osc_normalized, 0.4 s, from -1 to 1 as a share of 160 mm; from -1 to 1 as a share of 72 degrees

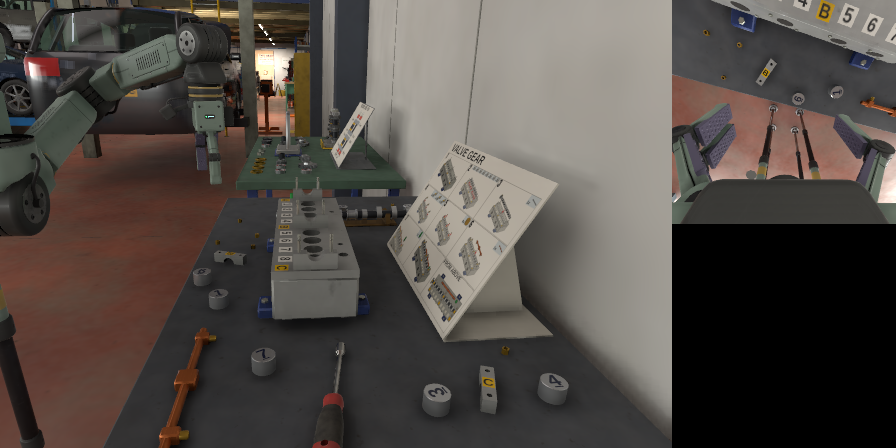R 565 91 213, 0 0 -100, 13 -99 0, 119. Base. Camera 602 -815 418, 22 92 -33, 97 -23 2

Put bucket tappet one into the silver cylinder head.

[0.001, -0.449, -0.229, 0.001, -0.001, 0.500, -0.29, 0.000, 0.000, 0.000]
